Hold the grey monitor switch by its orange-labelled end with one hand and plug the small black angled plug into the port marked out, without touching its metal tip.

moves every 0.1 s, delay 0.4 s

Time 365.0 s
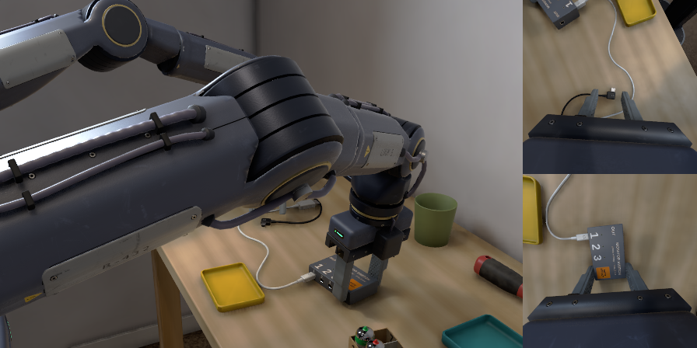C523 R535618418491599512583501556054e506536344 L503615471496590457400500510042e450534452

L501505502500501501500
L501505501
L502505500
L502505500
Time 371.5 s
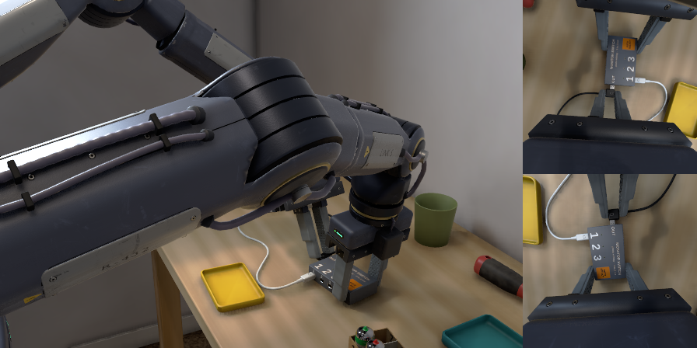C523 R534618418491599512583501556054e506537345 L524617439524591466418500443016e455517439

hold
L504502496
L505502494
hold
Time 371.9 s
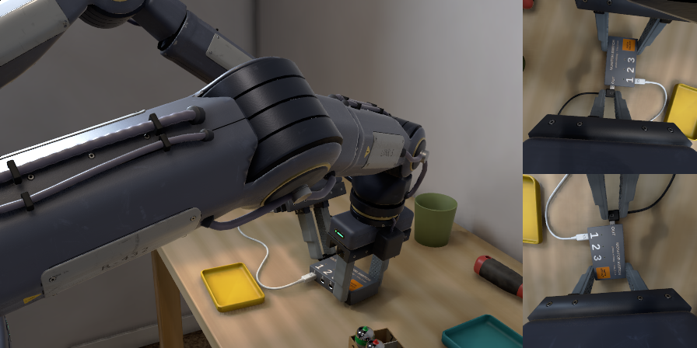C523 R535618417491599512583501555054e506537345 L525617439523591466418500443016e456517439

L505502495
hold
hold
hold
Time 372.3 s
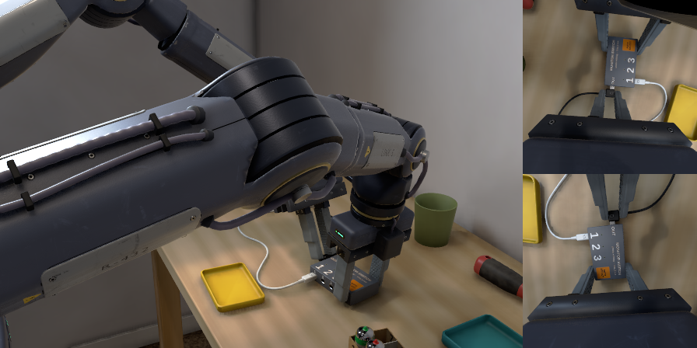C523 R535618417491599512583501555054e506537344 L525617438523591466418500443016e456517438

L505502494498500499500
L506502492
L507503491497500498500
L508503491
L507503490497500499500
L508503489497500499500
L508503489
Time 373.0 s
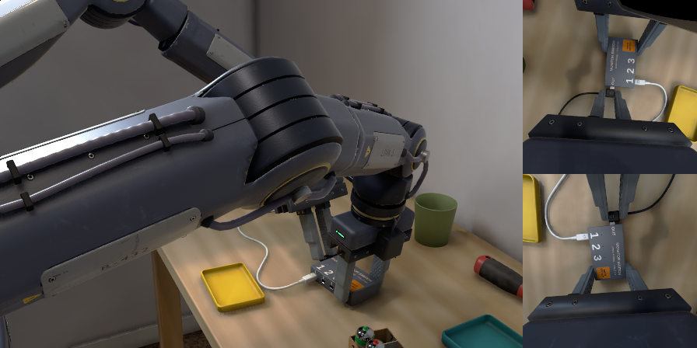C523 R535618417491599512583501555054e506537344 L525617438524591466418500443016e456517438

L507503489
L507503490
L507503490
hold
